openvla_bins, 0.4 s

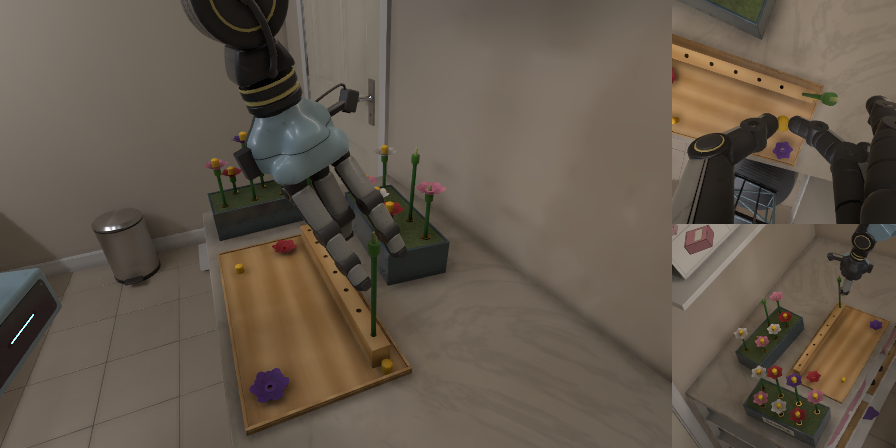R -11 5 482, 29 74 61, 58 37 -73, 10, tips 0 -19 175, 30 99 175, 0 15 177, -30 103 173. Camera 479, -5 -86 -51

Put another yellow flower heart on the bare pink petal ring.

160 95 147 125 80 101 0 128 128 128 128 128 128 128 128 128 128 128 128
